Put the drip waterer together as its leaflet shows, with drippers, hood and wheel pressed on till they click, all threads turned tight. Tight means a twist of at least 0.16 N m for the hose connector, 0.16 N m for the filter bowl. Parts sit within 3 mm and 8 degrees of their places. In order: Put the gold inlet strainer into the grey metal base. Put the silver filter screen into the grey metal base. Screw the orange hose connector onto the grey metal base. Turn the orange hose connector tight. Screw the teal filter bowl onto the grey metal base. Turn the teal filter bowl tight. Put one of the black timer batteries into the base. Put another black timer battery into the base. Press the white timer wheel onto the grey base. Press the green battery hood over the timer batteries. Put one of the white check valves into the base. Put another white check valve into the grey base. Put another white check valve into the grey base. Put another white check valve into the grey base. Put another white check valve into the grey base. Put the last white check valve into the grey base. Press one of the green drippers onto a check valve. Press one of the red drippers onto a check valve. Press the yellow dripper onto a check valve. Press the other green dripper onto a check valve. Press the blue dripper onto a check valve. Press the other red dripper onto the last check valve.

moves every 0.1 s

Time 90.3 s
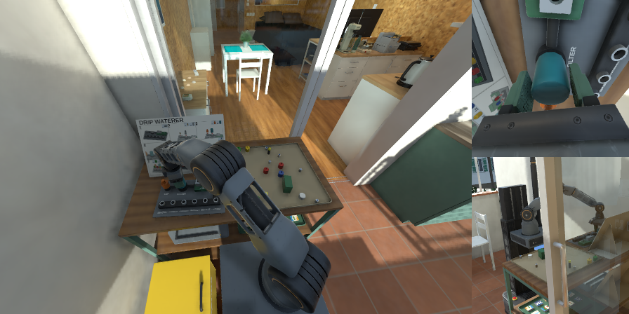C547 R433658360499600500539500408052e489569309 E493547

R501500500501447500500
R501500500501446500500
R500500500500446500500
R500500500500446499500
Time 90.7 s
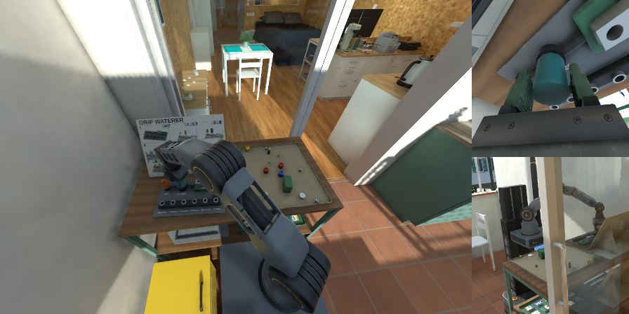C547 R433658360499600500593501464052e489569309 E493547

R500500500501446500500
R500500500500445500500
R500500500500446500500
R500500500500447500500
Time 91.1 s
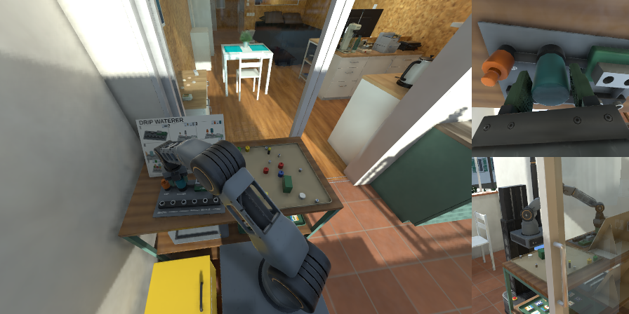C547 R433658360500600499594501534052e489569309 E493547

R500499500501446500500
R500500500501446500500
R500500500501446500500
R501500500500445500500
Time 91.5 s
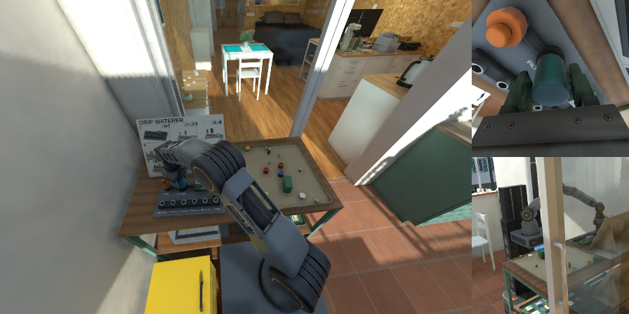C547 R433658360499600500530500595052e489569309 E493547

R501499500500446500500
R500500500501446500500
R500500500501446500500
R500500500501446499500
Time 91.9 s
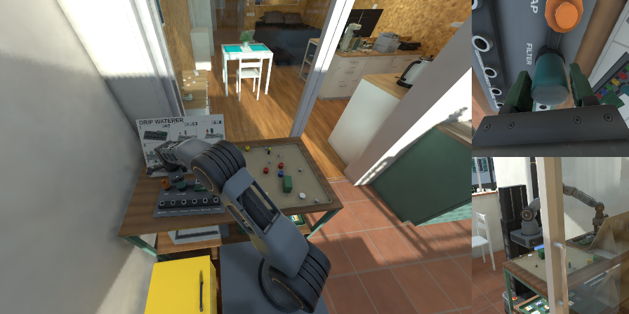C547 R433658360499600500451500587052e490569309 E493547

R500500500501446500500
R500500499500445500500
R500500500500446500500
R500500500500446500500
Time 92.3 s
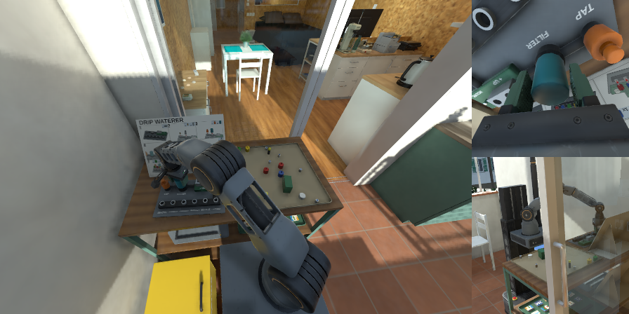C547 R433658359500600500406500534052e489569309 E493547

R500500500501446500500
R501500500501449500500
R500500500500456500500
R500499500500470500500
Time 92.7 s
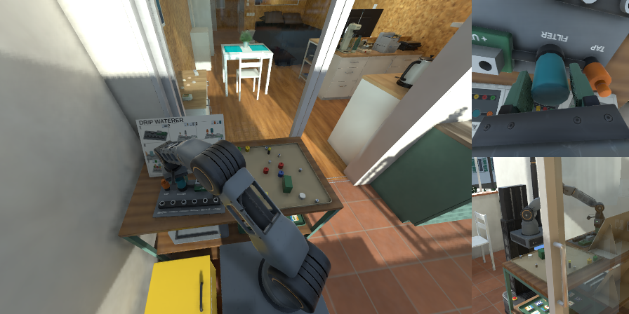C547 R433658359500600500412499452052e489569309 E493547

R500500500500486500500
hold
R500500500
hold
R500500500500500500460
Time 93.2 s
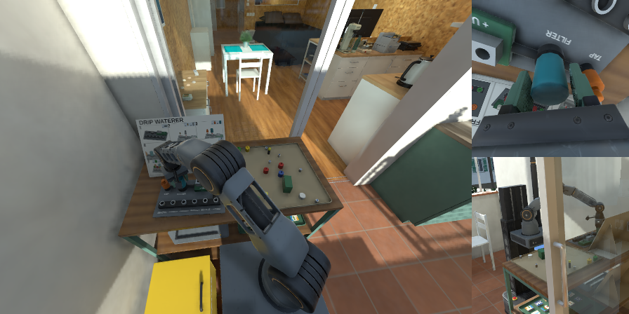C547 R433658359500600499419499442052e489569309 E493547

R500500500500500500460
R500500500500500500460
R501500500500501500460
R500500500500500500490
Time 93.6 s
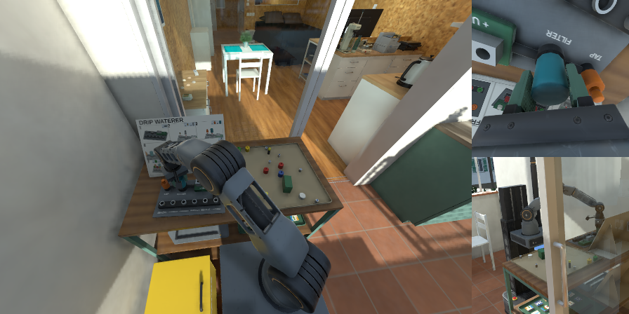C547 R433658359500600499419499442044e489569309 E493547

R500500500500500500490
R500500500500509500490
R500500500500524500500
R500500500500538500500
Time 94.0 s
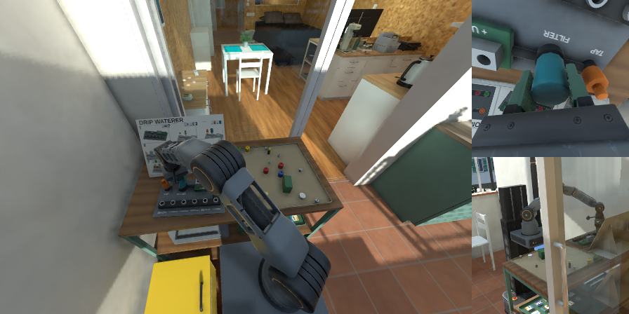C547 R433658359500600500410499456044e489569309 E493547

R500500500500547500500
R500500500500552500500
R500500500499555500500
R500500500499554500500
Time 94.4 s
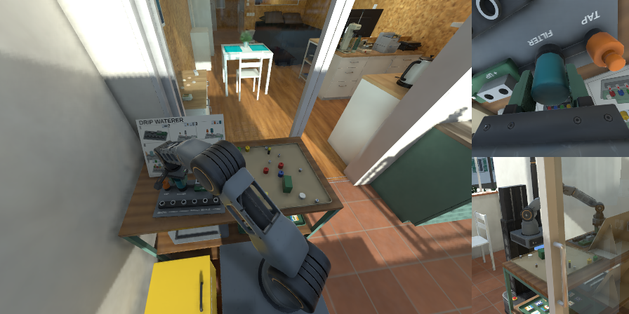C547 R434658360500600500405500530044e489569309 E493547

R500500500499554500500
R500500499499555501500
R500500499499554501500
R500500500499555501500
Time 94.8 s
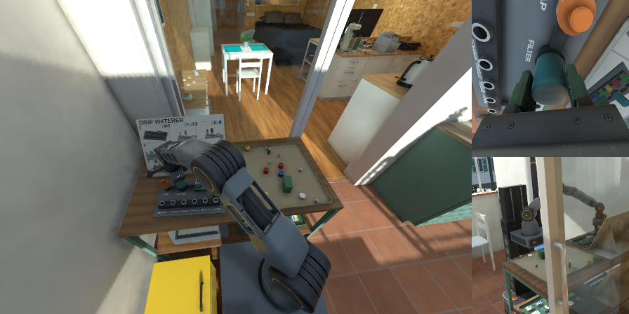C547 R434658359500600500456500590044e489569308 E493547

R500500500499554500500
R500500500499554501500
R500500500499554501500
R500500500499554501500
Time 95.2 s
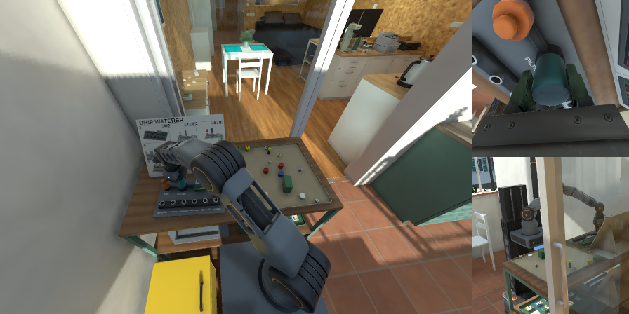C547 R434658359500600500535500594044e489569309 E493547

R500500500499554501500
R500500500499554501500
R500500500499554501500
R500500500499554501500
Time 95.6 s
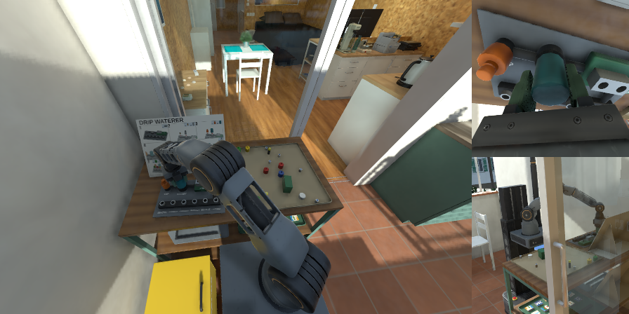C547 R434658359501600500592499539044e489569309 E493547

R500500500499554501500
R500500500500555501500
R500500500500555502500
R500500500500554502500
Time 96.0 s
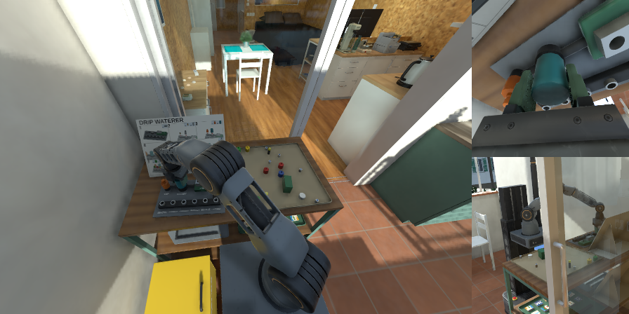C547 R434658359501600499591499459044e489569309 E493547

R500500500500554501500
R500500500500555501500
R500500500500554501500
R500500500500554501500
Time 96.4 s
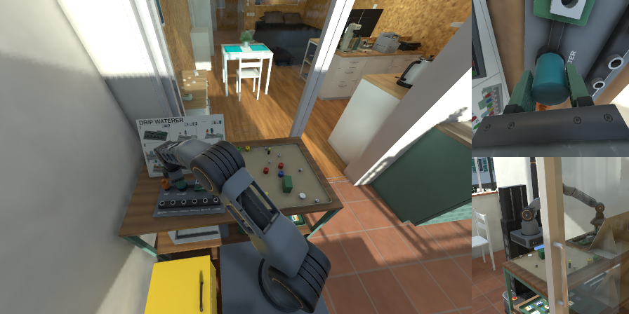C547 R434659359500600499532499405044e489569309 E493547

R500500500500553501500
R500500500501550501500
R500500500500544501500
R500500500500531500500
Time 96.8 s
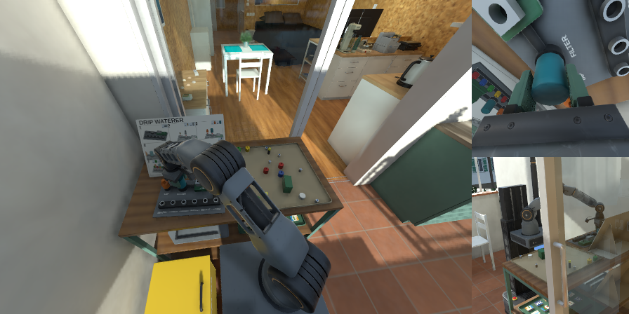C547 R434659359500600499467499406044e489569309 E493547

R500500500500515500500
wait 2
R500500500500500500510
R500500500500500500509
hold
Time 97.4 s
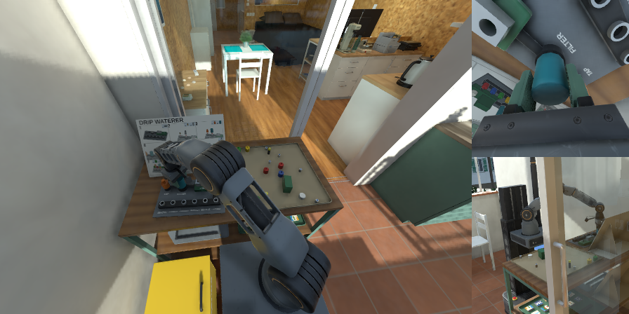C547 R433659359500600499449499414044e489569309 E493547

hold
hold
hold
R500499500500497500500
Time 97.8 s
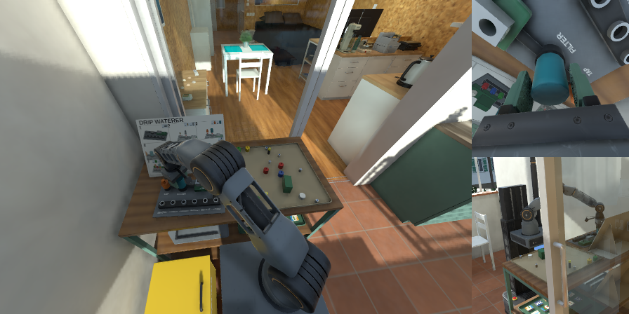C547 R433659359500600499449499414053e489569309 E493547

R500499500501484500500
R500500500501469500500
R500500500500456500500
R500500500500449500500
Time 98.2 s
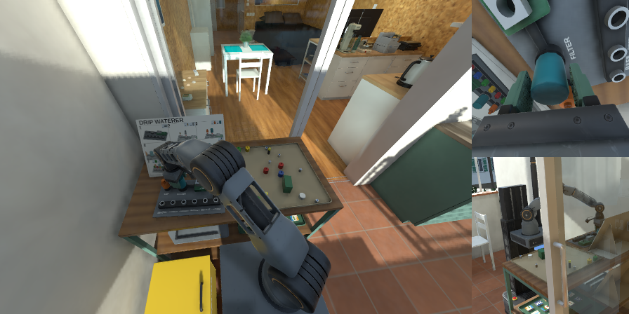C547 R433659359500600500488500401053e489569309 E493547

R501500500500447500500
R501500500500447500500
R500500500500447500500
R500500500500446500500
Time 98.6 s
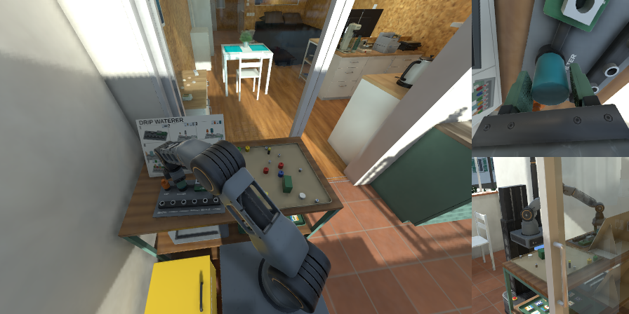C547 R434659359500600500563500423053e489569309 E493547

R500500500500445500500
R500500500501446500500
R500500500501447500500
R500500500500446500500
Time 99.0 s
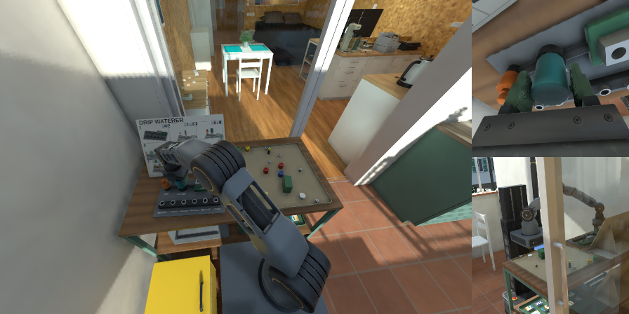C547 R433659359500600500600500493053e489569309 E493547

R500500500500446500500
R500500500500446500500
R500499500501445500500
R500500500501446500500
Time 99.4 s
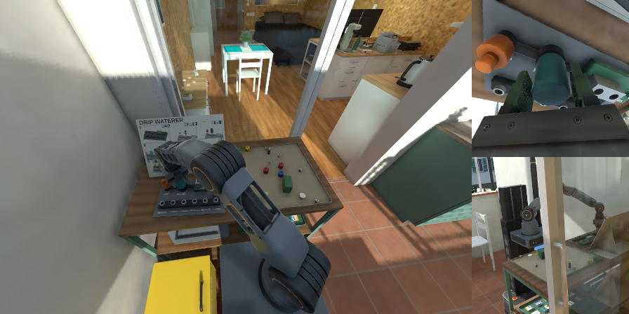C547 R433659359499600500573501569053e489569309 E493547

R500500500500447500500
R500500500500446499500
R501500500501446500500
R500500500501446500500
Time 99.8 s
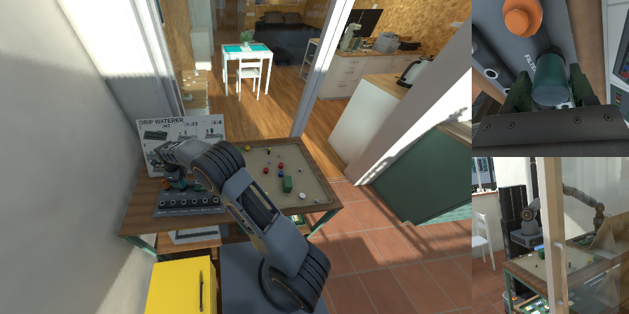C547 R434659359499600500500500600053e489569309 E493547

R500500500500446500500
R500500500500446500500
R501500500501446500500
R500499500501445500500
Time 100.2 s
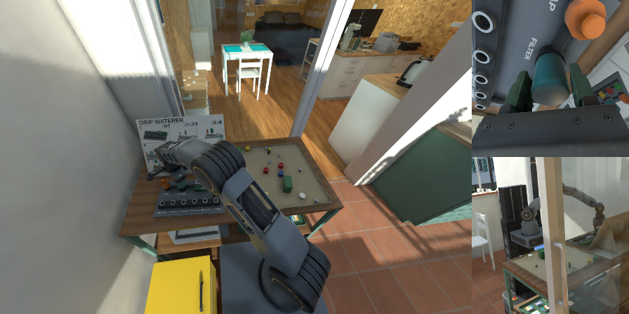C547 R434659359499600499435500576053e489569309 E493547

R500500500500446500500
R500500500500447500500
R500500500501446500500
R500500500501447500500
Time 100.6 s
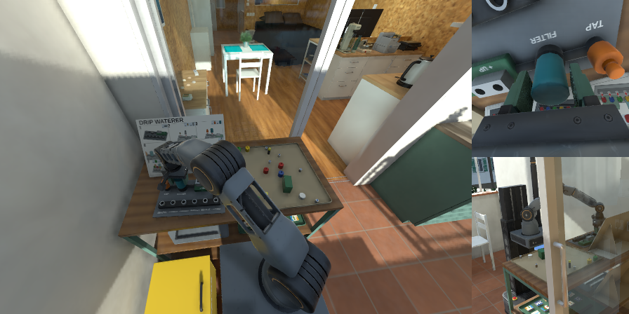C547 R433659359499600499400499505053e489569309 E493547

R500500500500452500500
R500500500500461500500
R500500500500478500500
hold
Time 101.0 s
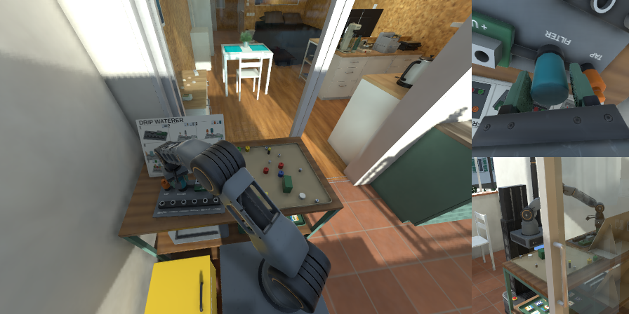C547 R433659359499600499417499444053e489569309 E493547

R501500500500499500500
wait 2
R500499500500500500460
R500500500500500500460
R500500500500500500460
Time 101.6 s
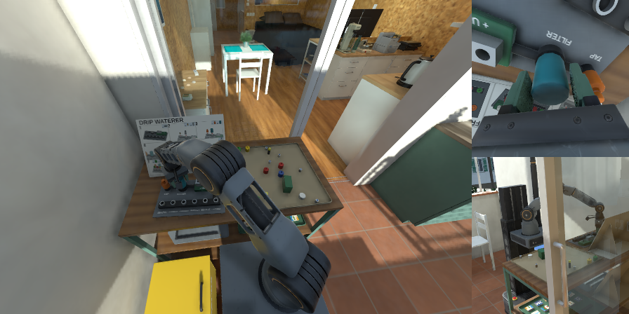C547 R434658359500600499419499441053e489569309 E493547

hold
hold
R500500500500500500460
R500500500500503500490
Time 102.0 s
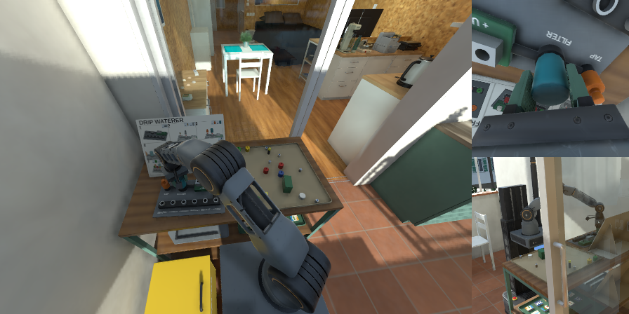C547 R434659359500600499419499441044e489569309 E493547

R500500500500516500490
R500500500500531500490
R500500500500543500500
R500500500500551500500
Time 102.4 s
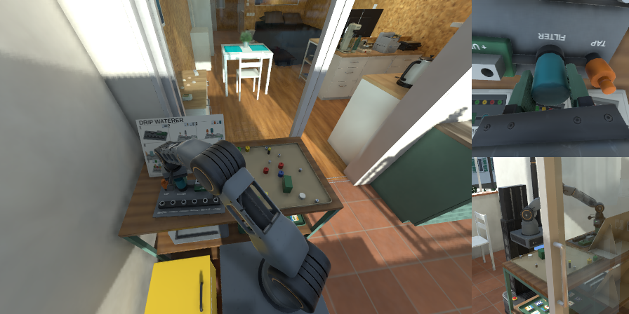C547 R434659359500600500402500479044e489569309 E493547

R500500500500554500500
R500500500499553500500
R500500500499554500500
R500500500499555500500
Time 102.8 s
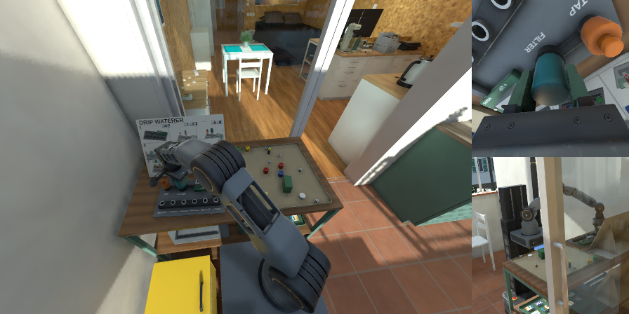C547 R434659359500600500417500556044e489569309 E493547

R500500500499555500500
R500500500499554501500
R500500500499554501500
R500500500499555501500
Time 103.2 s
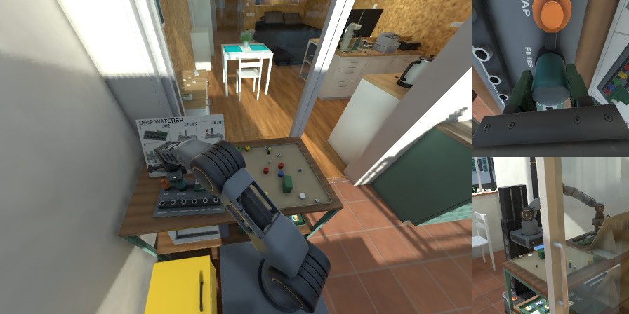C547 R433659359500600500485500599044e489569309 E493547

R500500500499554501500
R500500500499554501500
R500500500499555501500
R500500500499554501500
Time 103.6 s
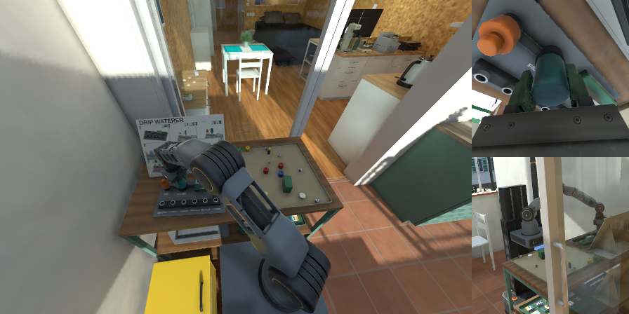C547 R434659360500600500553500585044e489569309 E493547

R500500499499554501500
R500500499499554501500
R500500499499554501500
R500500499499554501500
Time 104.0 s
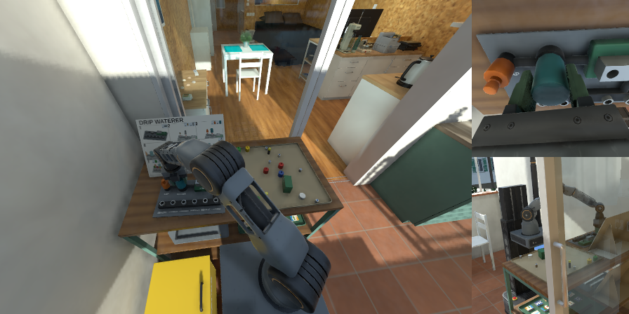C547 R434659359501600500600499510044e489570309 E493547

R500500500500555502500
R500500500500554502500
R500500500500554502500
R500500500500554502500
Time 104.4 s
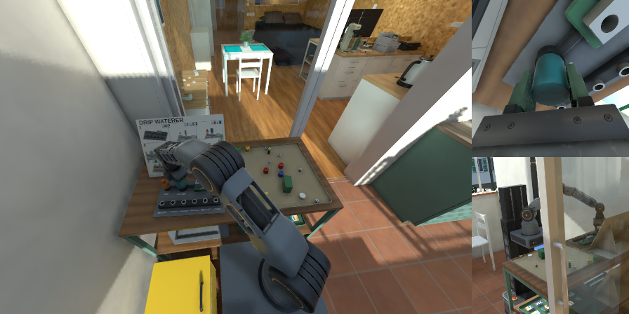C547 R434659359501600500575499434044e489570309 E493547

R499500500500554502500
R499500500500554501500
R499500500500555501500
R499500500501553501500
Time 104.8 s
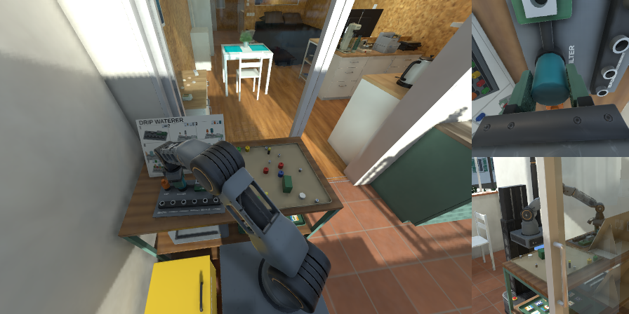C547 R434659359500600499503499400044e489570309 E493547

R499500500501547501500
R499500500500539501500
R500500500500523501500
hold
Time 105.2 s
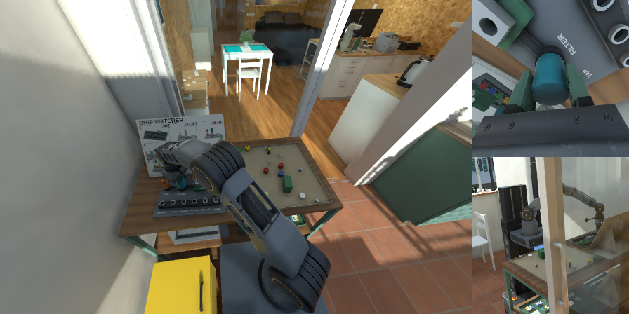C547 R434659359500600499449499414044e489570309 E493547

hold
hold
R499500500501500500510
R499500500501500500508
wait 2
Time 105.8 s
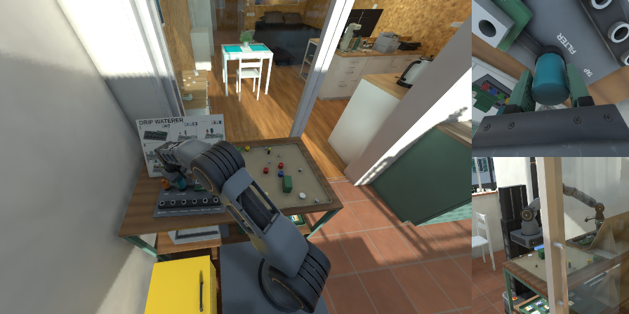C547 R433659359500600499449500414049e489570309 E493547

hold
hold
R501500500500491500500
R501500500500476500500
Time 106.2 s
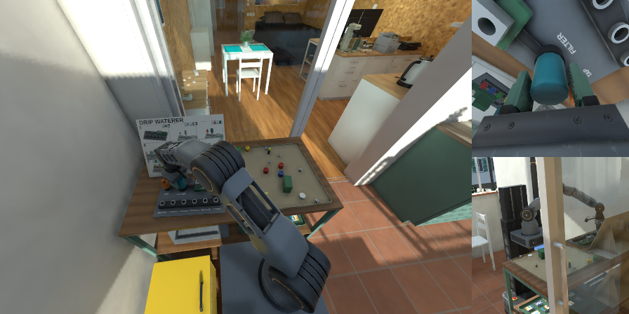C547 R433659359500600500453500412052e489569309 E493547

R500500500500462500500
R500500500500452500500
R500500500500447500500
R500499500500446500500
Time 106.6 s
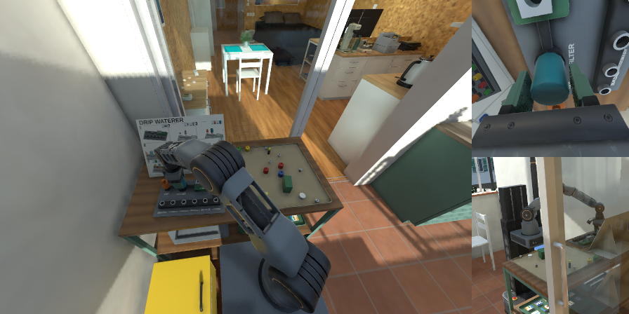C547 R433659359500600500518500402052e489569309 E493547

R500499500500445500500
R500500500500445500500
R500500500500446500500
R501500500501445500500
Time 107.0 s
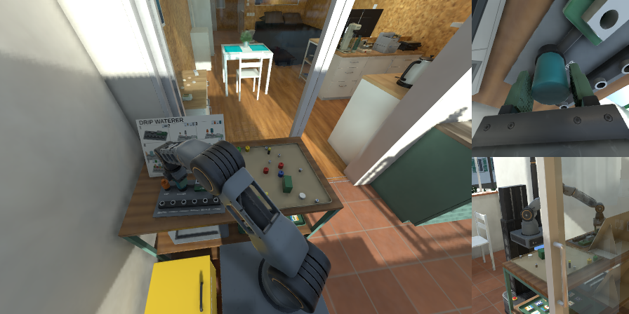C547 R433659359500600499585500447052e489569309 E493547

R501500500501445500500
R500500500500445500500
R500500500500446500500
R500500500500445500500
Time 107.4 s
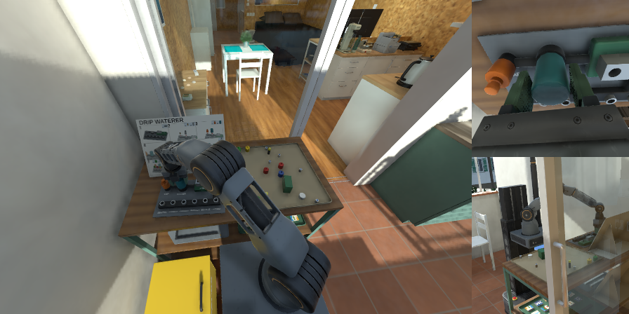C547 R434659359499600500596501527052e489569309 E493547

R500500500500446500500
R500500500501445500500
R500500500501445500500
R500500500500445500500
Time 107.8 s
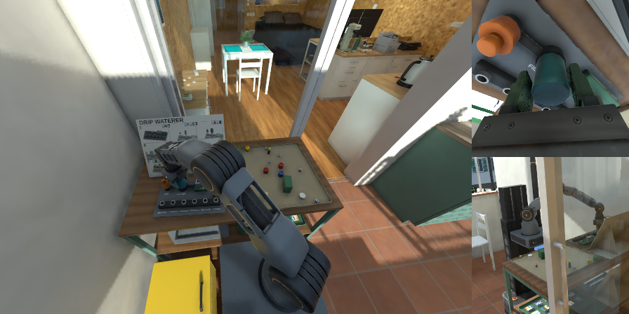C547 R433659359499600500546500589052e489569309 E493547

R500500500500446500500
R500500500501445500500
R500499500501445500500
R500500500501445500500
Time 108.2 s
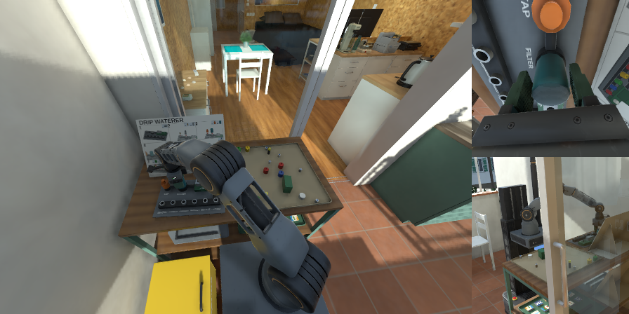C547 R433659359499600500466500594052e489569309 E493547

R501500500501445500500
R501500500500446499500
R500500500500445499500
R499500500500445500500
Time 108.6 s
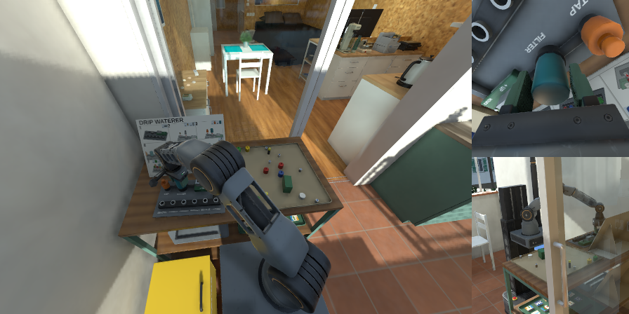C547 R434659359500600499408500539052e489570309 E493547

R500500500500449501500
R500500500501456500500
R500500501501469500500
R500500500500485500500
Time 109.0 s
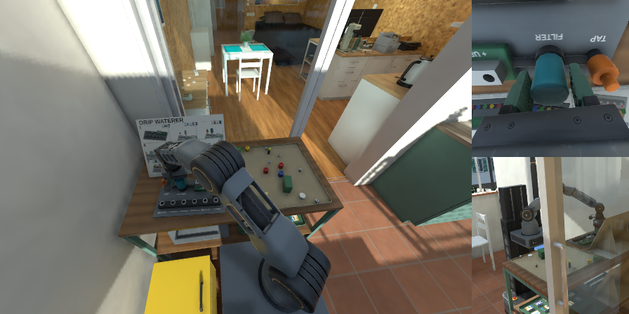C547 R433659359500600500403500476052e489569309 E493547

hold
hold
hold
R500499500500501500460
R500499500500500500460
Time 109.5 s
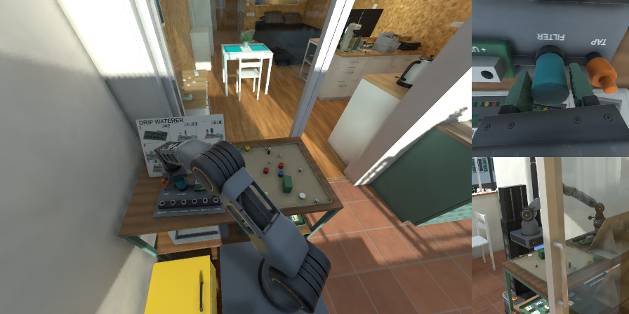C547 R433659359500600500404500473052e489569309 E493547

R500500500500500500460
hold
hold
R500500500500500500460
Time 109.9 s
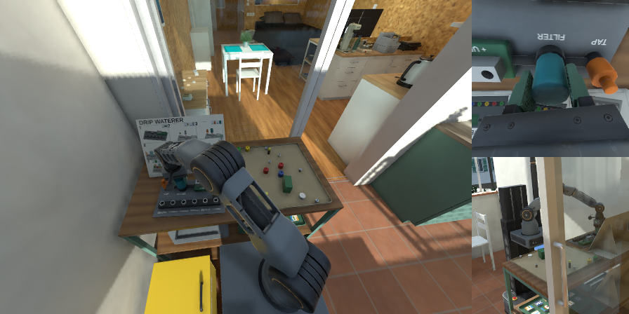C547 R434659359500600500404500473044e489569309 E493547

R500500500500500500490
R500500500500500500490
R500500500500509500490
R500500500500524500500
R500500500500537500500
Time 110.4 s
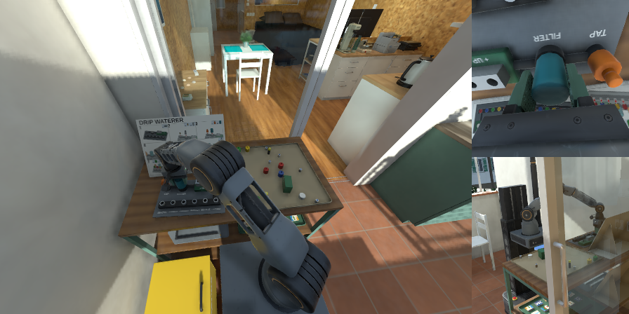C547 R434659359500600500400500496044e489569309 E493547

R500500500500547501500
R500500500500553501500
R500500500500554501500
R500500500500554501500
